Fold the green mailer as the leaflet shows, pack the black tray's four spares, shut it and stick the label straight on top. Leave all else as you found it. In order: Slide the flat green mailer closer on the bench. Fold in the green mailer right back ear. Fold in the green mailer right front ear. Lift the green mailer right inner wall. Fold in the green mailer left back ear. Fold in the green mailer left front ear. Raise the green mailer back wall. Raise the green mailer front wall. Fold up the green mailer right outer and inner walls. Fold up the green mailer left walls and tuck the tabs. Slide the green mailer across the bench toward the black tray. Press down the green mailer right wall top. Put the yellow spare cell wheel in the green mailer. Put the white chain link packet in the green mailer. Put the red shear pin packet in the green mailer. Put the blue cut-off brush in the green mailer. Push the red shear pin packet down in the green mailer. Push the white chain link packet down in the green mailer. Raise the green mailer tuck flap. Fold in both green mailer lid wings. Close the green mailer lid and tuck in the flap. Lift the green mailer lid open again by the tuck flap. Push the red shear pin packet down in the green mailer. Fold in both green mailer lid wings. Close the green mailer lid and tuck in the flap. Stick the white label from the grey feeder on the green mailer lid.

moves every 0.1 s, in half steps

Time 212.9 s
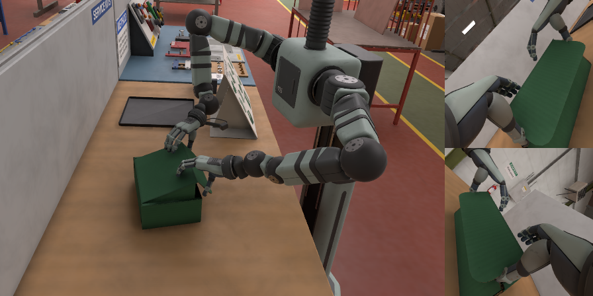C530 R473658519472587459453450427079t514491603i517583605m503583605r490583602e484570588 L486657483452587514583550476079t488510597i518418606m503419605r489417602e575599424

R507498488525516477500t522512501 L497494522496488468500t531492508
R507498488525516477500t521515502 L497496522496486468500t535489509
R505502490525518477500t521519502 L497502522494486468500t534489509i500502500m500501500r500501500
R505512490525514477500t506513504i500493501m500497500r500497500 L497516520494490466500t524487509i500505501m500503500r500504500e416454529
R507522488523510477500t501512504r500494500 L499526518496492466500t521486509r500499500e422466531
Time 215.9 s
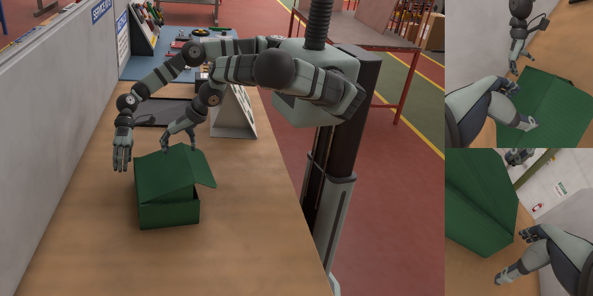C530 R431671517501597476502476403080t512490603i518589604m504590605r490590602e480598587 L475646507507600500600493498065t513499605i517421605m504422605r489421602e530566456

R517526489 L482474533498492494500
R520516497 L484478533498492494500
R514504501 L491484521
R508498500
hold
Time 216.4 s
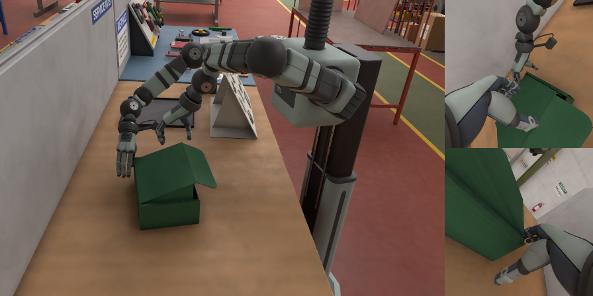C530 R434675516501597475501475403080t512490603i518589604m504590605r490590602e480599586 L471641514511599500599489504065t513499605i517421605m504422605r489421602e526562465

hold
hold
hold
R506498500
L504500500
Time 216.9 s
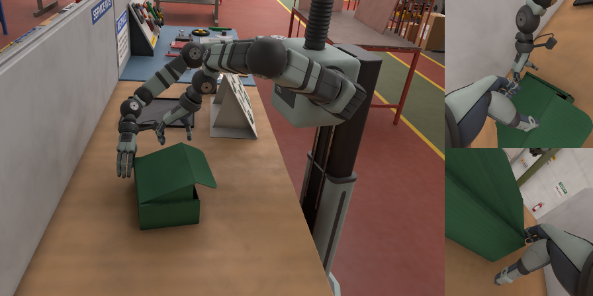C530 R434675515501597475501475403080t512490603i518589604m504590605r490590602e480599586 L471641513511599500599489504065t513499605i517421605m504422605r489421602e526562464

R506498500
hold
hold
L514502503501506512500t500502500i500499500m500498500r500498500
L526506506505512524500t500505500i500495500m500495500r500495500
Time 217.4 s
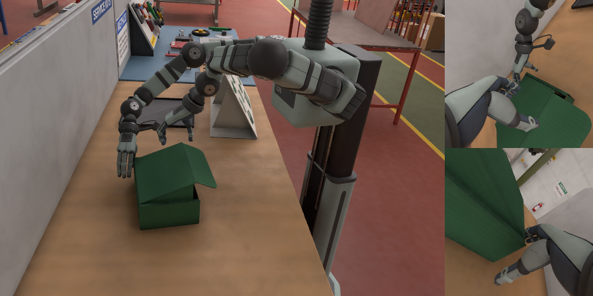C530 R434675516501597475501475403080t512490603i518589604m504590605r490590602e480599586 L473642514505600501600495500067t513500605i517421605m504421605r489420602e527562463

L534508506506514530500t500508499i500492500m500492500r500492500
L536510508506514532500t500509498m500491500r500491500
L534512508506514532500t500507499i500495499m500493500
L531512510504514532500e508542460
L531512512504516532500e513556453
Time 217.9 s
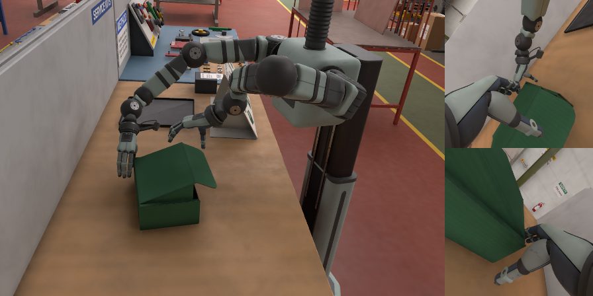C530 R434675515501597475501475403080t512490603i518589604m504590605r490590602e480599586 L480645516475597508596526487081t513511603i518411604m503410605r489410602e531568453

R504498500 L533512512506516532500e526572439
L533510510506514530500e540584430
L526506506505510524500e550590433
L514500499501504516500e543574452
Le521540479
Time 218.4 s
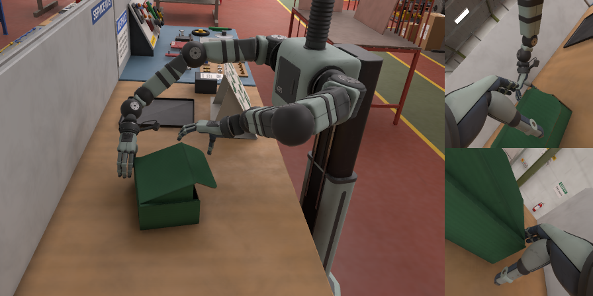C530 R435675515501597476501476403080t512490603i518589604m504590605r490590602e480599586 L486647517456589514587546481081t513511603i518411604m503410605r489410602e540588438

hold
hold
hold
hold
hold
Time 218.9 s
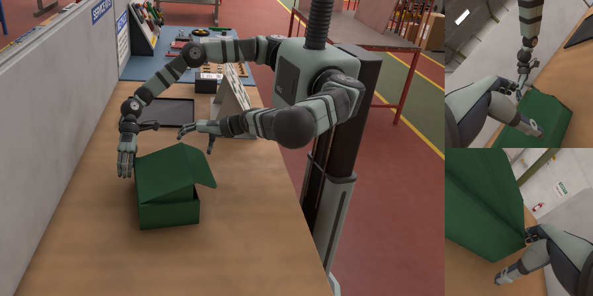C530 R434675515501597476501475403080t512490603i518589604m504590605r490590602e480599586 L486647517456589514587546480081t513511603i518411604m503410605r489410602e541590437

hold
L502498502
hold
hold
L507504514504506504500
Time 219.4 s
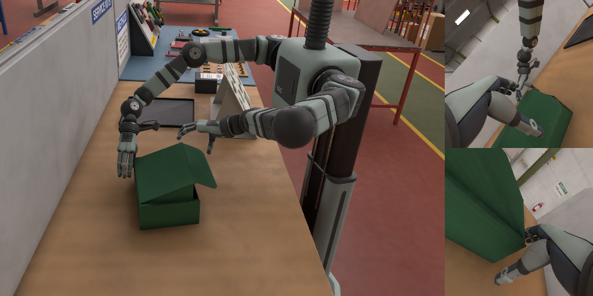C530 R434675515501597475501475403080t512490603i518589604m504590605r490590602e480599586 L486646518456588515586547480081t513511603i518411604m503410605r489410602e541590437

L509508513503508510500
L510510501503506514500
L508510498503506516500
L512516503503508520500
L516522507504510528500
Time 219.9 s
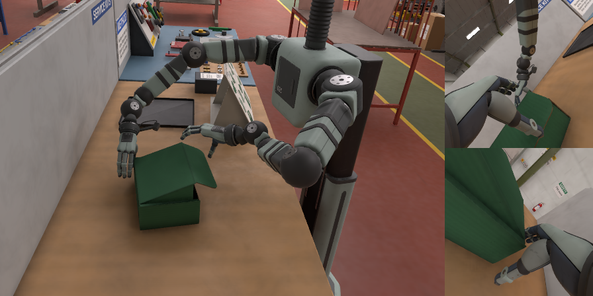C530 R435675515501597476501476403080t512490603i518589604m504590605r490590602e480599586 L488649519447582521579557476081t513511603i518411604m503410605r489410602e548613435

L515526509506512532500
L515528509506514532500
L504524504505510522500
L488518499501504510500
L482500497502502504500
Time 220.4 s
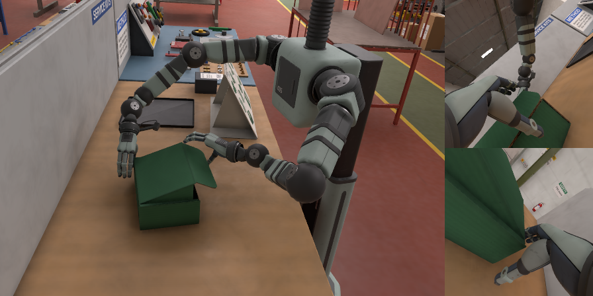C530 R435675515501597476501476403080t512490603i518589604m504590605r490590602e480599586 L487656520432567530561574473081t513511603i518411604m503410605r489410602e553625437

L484478497502500504500
L488464497502500506500
L492460500502500506500
L490460497502500504500
L486462497502500504500t500499500
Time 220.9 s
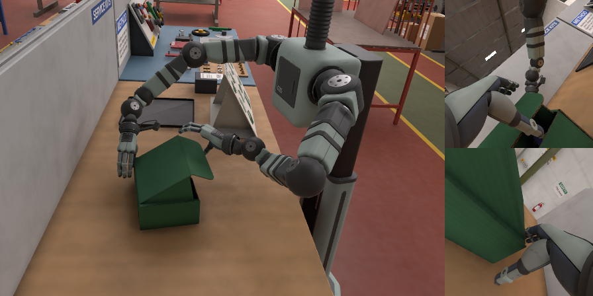C530 R435675515501597476501476403080t512490603i518589604m504590605r490590602e480599586 L483646519429563531558577474081t513511603i518411604m503410605r489410602e552620435

L484462497502500504500
L482464497502500504500
L484466495502500504500
L488472495t499499500
L506492494502500502500
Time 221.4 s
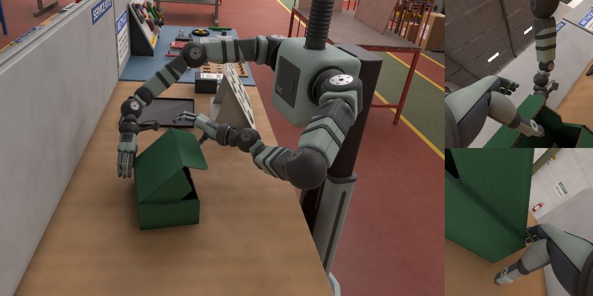C530 R435675515501597476501476403080t512490603i518589604m504590605r490590602e480599586 L479638518428561532556579475081t514511603i518411604m503410605r489410602e551613434

L526518496
L538532496
L538532496t500501500
L526520500
L510508501
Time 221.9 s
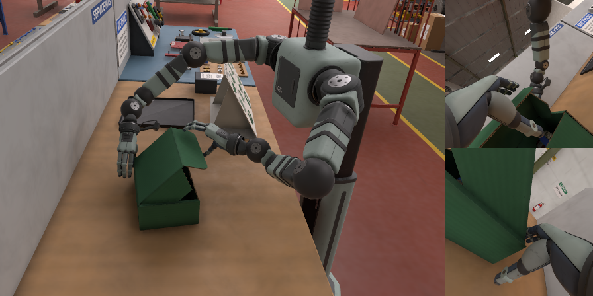C530 R435675515501597476501476403080t512490603i518589604m504590605r490590602e480599586 L487644516427560533555580476081t513511603i518411604m503410605r489410602e556619433

L502502502
hold
hold
hold
L504510500498500500500
L504522496498500498500
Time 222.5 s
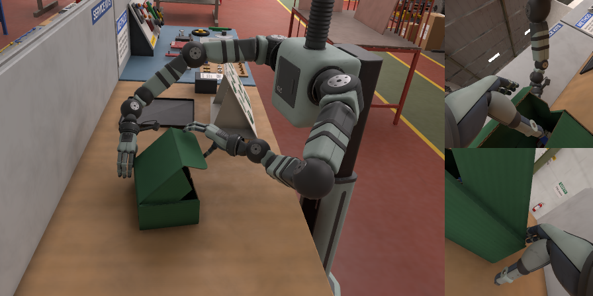C530 R435675515501597476501476403080t512490603i518589604m504590605r490590602e480599586 L487645516427560532555580476081t513511603i518411604m503410605r489410602e556619433

L502528496498500496500
L500530496496500494500
L496530498496500492500e500502500
L490530497497500490500
L488530495495500490500
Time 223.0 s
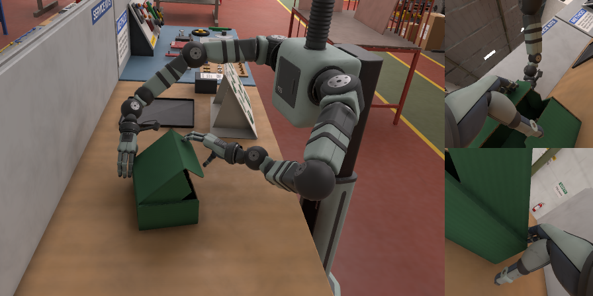C530 R435675515501597476501476403080t512490603i518589604m504590605r490590602e480599586 L486653515431565531560576474081t513511603i518411604m504410605r490408602e556620433

L490528497495500490500
L494520498
Lr498504501
L498504502500498496500r497505501
Lr497505502
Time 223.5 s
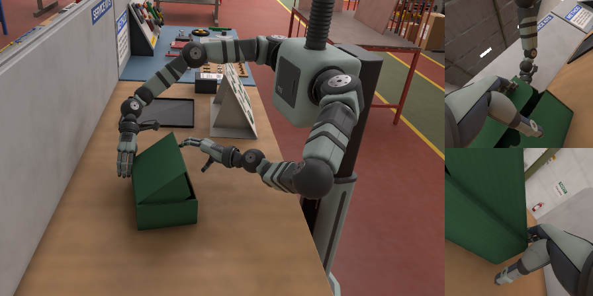C530 R434675515501597476501476403080t512490603i517589604m504590605r490590602e480599586 L485657514433569529563573472081t513511603i518411604m504410605r491408601e555620434

L498502500r497505502
Lr496505502
hold
Ri501499500 L496506500
L492510498r495505502
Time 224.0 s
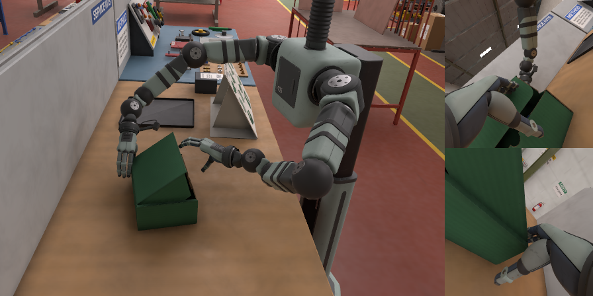C530 R434675515501597476501476403080t512490603i517590604m504590605r490590602e480599586 L485657514433569529563573472081t513511603i518411604m504410605r491409602e555620434

Ri502500500 L494516498498496496500
L498522500
L502524500498498494500
Ri503500500 L506526502498500492500
L508524502498500492500
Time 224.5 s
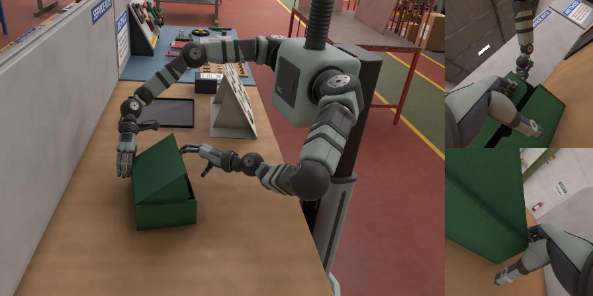C530 R434675515501597476501476403080t512490603i517589604m504590605r490590602e480599586 L485662514435571527565571472081t513511603i518411604m504410605r488413603e554622435

L508524502498500494500r498500500
Ri502500500 L510524503498498494500r499499499
R506498500500498502500 L510522503496498492500r499498499
L508516502r500497499
hold
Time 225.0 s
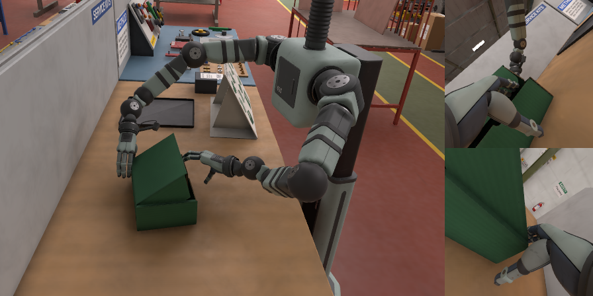C530 R434675515500597476501476403080t512490603i518589604m504590605r490590602e480599586 L487669514439575525569566471081t513511603i518411604m504410605r487413603e554624436

Lr501497499
Ri501499500 L502498502
Ri501498500 Lr501496499
R502484500i501498500
R496462500i501497501
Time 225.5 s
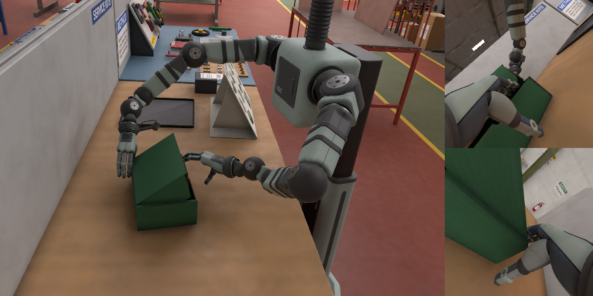C530 R434674515501597476501476403080t512490603i518586604m504590605r490590602e480598586 L487670514439575525570566471081t513511603i518411604m504410605r489411602e554624436

R496438500i500495502 Lr500496499
R504420502i500494502
R518414503500502500500i499500500
R534420504502504500500i499506499
R554442505504508500500i499508498 Lr499500500
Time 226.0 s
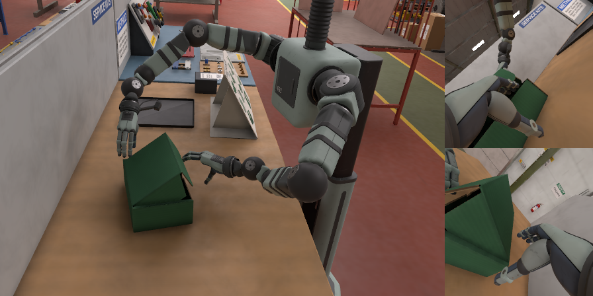C530 R435656515500597476500476403080t512490603i518582606m504590605r490590602e482578588 L487669514439575525570566471081t513511603i518411604m504410605r490408602e554624436

R570464506504512498500 Lr500501500
R580480507506514498500
R582486507506514498500e530436504
R574490506506512500500e526450504 Lr499501500
R564496506506510500500
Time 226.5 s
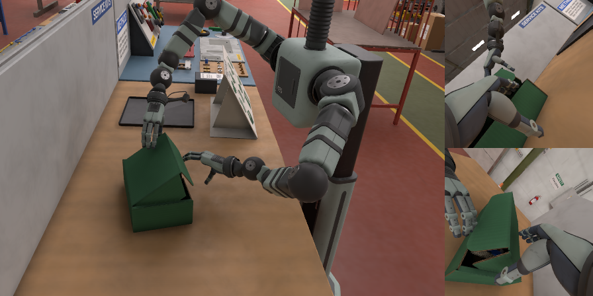C530 R456648517497598481487481403080t512490603i517589604m504590605r490590602e490557590 L487669514439575525570566471081t513511603i518411604m504410605r490409602e554624436

R546506505504508498500 Lr499501501
R524516503
R516524503i502499501
R518526505 Lr499497499
R520526505i503496502 Lr498493498
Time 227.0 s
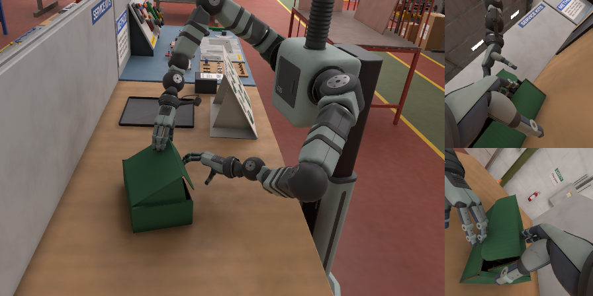C530 R462651518496598482483482403080t512490603i515592603m504590605r490590602e491555589 L487670514440576525570565471081t513511603i518411604m504410605r490416604e554624436

R520528505 Lr498490497
R516524505i504494502 Lr497487496
Ri504493503m500498501 Lr497485496
Ri505491504m501497502 Lr497483495
R510516503i505490504m501496502 Lr497480494
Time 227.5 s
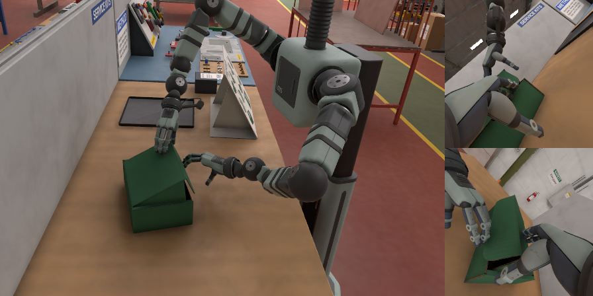C530 R464653518496598481483480404080t512489603i515594602m503593604r490590602e490557590 L488671515441577525571564471081t513511603i518411604m504411605r490421605e554624436

Ri505489504 Lr497479493
Ri505488504m501495501 Lr497477492
Ri506488504m501495501 Lm499499500r497475491
R506512502i506487504m501495501 Lt500492502i500502501m500502500r498489496
R494496502m501495501 Lt500490501i500506501m500506500r499497498
R474484498i506487504m501495501 L494480500t500491501i500507501m500510500r499499498
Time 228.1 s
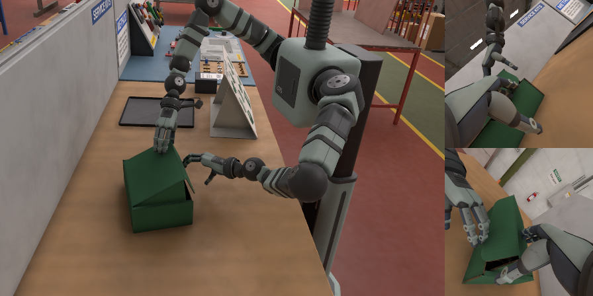C530 R463653518496598481483480404080t512490603i517592603m504590605r490590602e490556589 L488671514441577525571564471081t513507604i518412605m503412605r490420603e554624436

R446484493i504487504m500499500 L496472500i500505500m500505500r499499499
R422490491504496500500m500502500 L496466500500500502500i500504500m500505500
R411498489502496500500i499496501m499503499 L496464500t500495500i500502500m500501500r499499500
R405502486i497504499 L498464500t499500500m500502500
R407506484500498500500i496509498 L498464500t500501500i500501500r499499500e507482490
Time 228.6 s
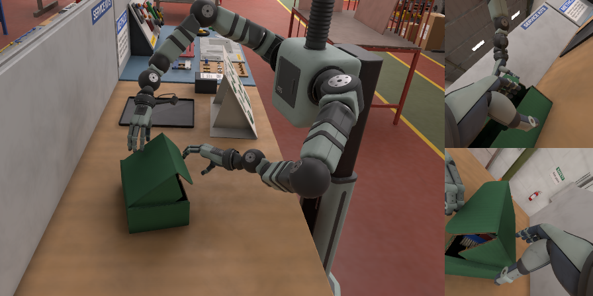C530 R442650514498599483485483403080t513490603i521580607m503589605r490590602e486566586 L486662514440575525570566471066t513498604i517420605m503420605r490421602e554619434

R415514485500498502500i497509498 L502464502
R439534488500498502500 L508464504
R462554492 L512464507500498498500r499498500
R480568495 L507456512498496492500
R494564498 L499452516499492488500
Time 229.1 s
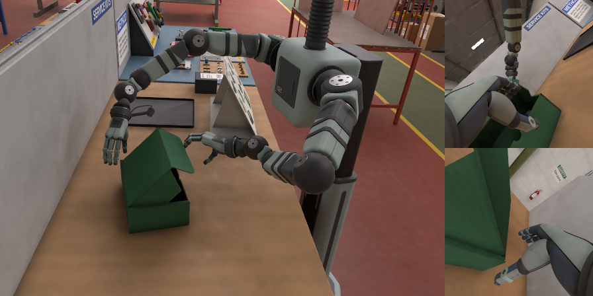C530 R428660511498599484487483402080t513490603i518588604m503589605r490590602e481589581 L487653515441577525571564471067t513500604i517421605m503421605r489421602e554614432

R502544500 L489456515499492486500
R506524502 L483464513499492486500r500499499
R508516502 L479466509499492488500
R508516502 L479466511499494488500
R508514502 L479468509499492488500e460388530
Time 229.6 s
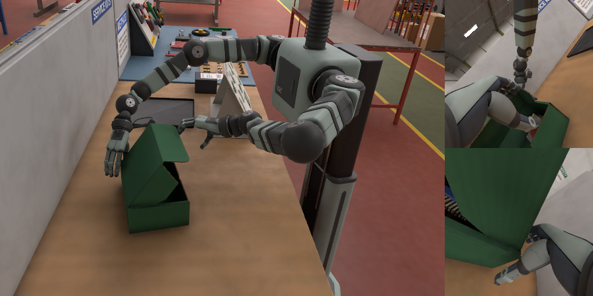C530 R428670510498599483487483402080t513490603i518589604m503589605r490590602e481596580 L483642517449584520580555476067t513500604i517421605m503421605r489421602e545593434

R510510503 L478470503497490486500e459396542
R514506503 L476472501497490484500e461400554
R514504503 L476472499497488482500r500499500e466410558
R514504503 L474478496497486480500
L470486492496482474500
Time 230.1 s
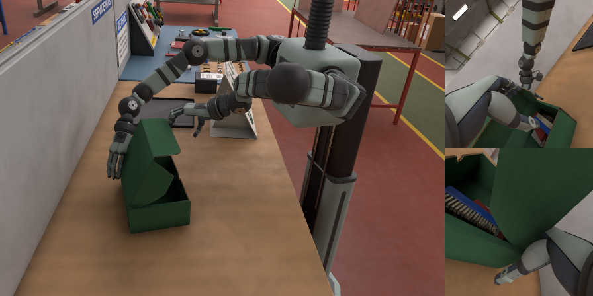C530 R430672510497598483487483402080t513490603i517590604m503589605r490590602e481595580 L477634518459590514588543482067t513500604i517421605m503421605r490422602e536568448

L467496486496480470500r500497500
L467500486496480470500r500496500
L467504484496480468500r500495500
L467506484496480468500
L469508484496480470500
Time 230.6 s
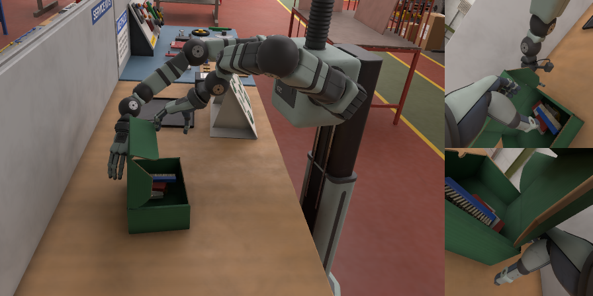C530 R430673510498599483487483402080t513490603i518589604m503589605r490590602e481595580 L467634514486599503599514500066t513500604i517421605m504421605r490420602e530559460

L471506484496482472500r499497500
R506500502 L479504487497486478500
Lm499498500r499498500
hold
Lr499499500
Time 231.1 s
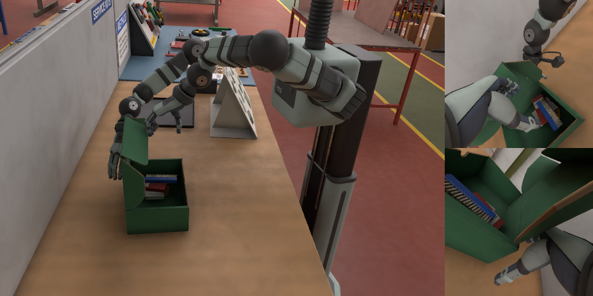C530 R430673511498599483487483402080t513490603i518589604m503589605r490590602e481595580 L463634512501600500600499509066t513500604i517421605m504422605r490419602e527559466

Lm499497500
R499498510t500502501i500498501m500496500r500497500 L512500501
R492496526t500506501i500495501m500492500r500493500 L528498500r499500500
R488490537t500509501i500492501m500494500r500491500 L540484498m499497500r500501500
R486486541498502502500t500505500m500494500r500496500 L540462494
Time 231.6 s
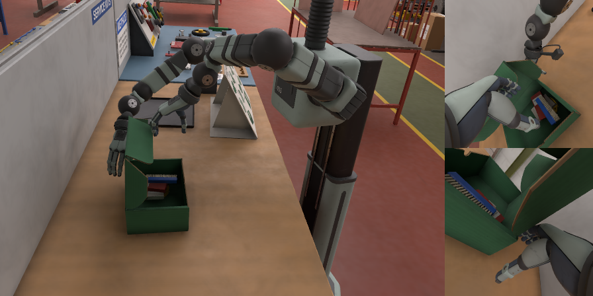C530 R428672515498599483487483402076t512494604i518583605m503583605r490583602e481594583 L468633511500600500600500509067t513500604i517421605m503421605r489419602e530557465

R485480547494506504500t500502500i500495500m500495500r500496500 L533436488r501501500e533472482
R489468549488512507500r500497500 L521416483m500499500e539468482
R495458548481516511500 L497416476500500500500e533474488
R503454542477520513500t500502499 L466430466500498504500m501501500
R506452538477522513500t500502500i500499500m500499500 L440454460498496508500
